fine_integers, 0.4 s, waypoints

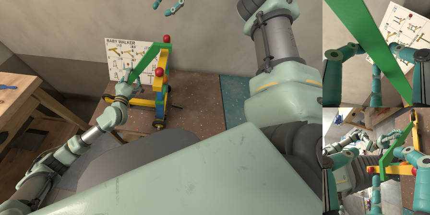R 572 -206 571, -19 78 -60, 8 -60 -80, 69, tips 0 -42 146, 37 21 147, -37 22 146. L 566 -55 303, 87 -50 -2, -41 -68 -60, 43, tips 0 33 147, 24 -14 146, -24 -13 146. Base. Camera 90 -26 742, 48 -19 -86, -37 -93 0
57227,-20590,57119,-22108,-1978,1684,6923,0,-4228,14635,3713,2107,14659,-3695,2175,14618,56578,-5497,30259,-18141,12077,-21405,4309,0,3341,14685,2404,-1357,14563,-2433,-1307,14573,0,0,0

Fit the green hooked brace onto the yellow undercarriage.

57225,-20589,57126,-22108,-1975,1683,6887,0,-4205,14632,3740,2153,14668,-3747,2135,14611,56671,-5364,29302,-18293,12373,-21300,2776,0,2290,14401,2296,-797,14458,-2281,-759,14457,3,16,4
